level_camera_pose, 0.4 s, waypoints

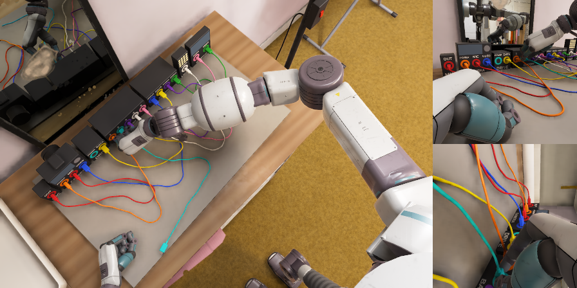R -326 1029 378, -56 63 54, -65 7 -76, 2, tips 22 42 153, 24 73 155, 9 56 79. L -283 1087 19, 32 79 52, 60 26 -76, 0, tips 47 -78 126, 30 -53 81, 8 -49 80. Base. Camera 1095, 0 95 31, 100 0 0
R419757344444563554435507424002t500500500i500500500m500500500 L429772255532579552560526424000t500500500i500500500m500500500 B500500500

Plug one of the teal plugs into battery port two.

R419757344444563554435507424004t500499500i500502500 Lt499498500i500501499
